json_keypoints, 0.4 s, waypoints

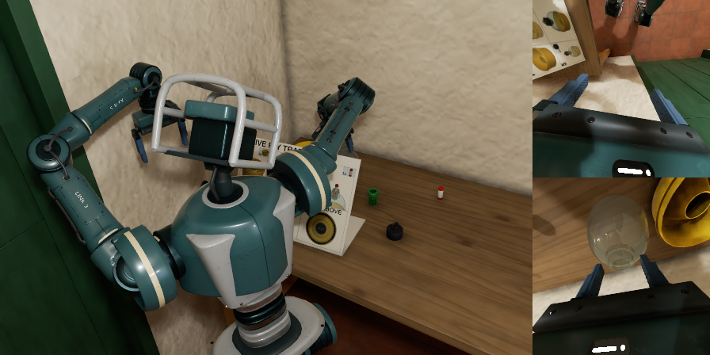R 399 -682 122, 6 -34 -94, 98 19 0, 65. L 363 -9 422, 0 0 -100, 0 100 0, 110. Base. Camera -754 377 1071, 70 -44 -56, -58 -80 -11
{"right": {"points": [391.3, -641.3, 234.8, 357.4, -690.4, 122.4, 440.5, -674.1, 122.1]}, "left": {"points": [362.8, -9.4, 542.3, 362.7, 55.5, 422.3, 362.8, -74.5, 422.4]}, "base": [0.0, 0.0, 0.000]}

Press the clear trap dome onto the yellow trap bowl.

{"right": {"points": [391.5, -641.7, 235.0, 374.3, -687.4, 122.5, 424.0, -677.6, 122.3]}, "left": {"points": [362.9, -9.5, 542.3, 362.9, 55.5, 422.2, 362.9, -74.5, 422.3]}, "base": [0.0, 0.1, 0.000]}
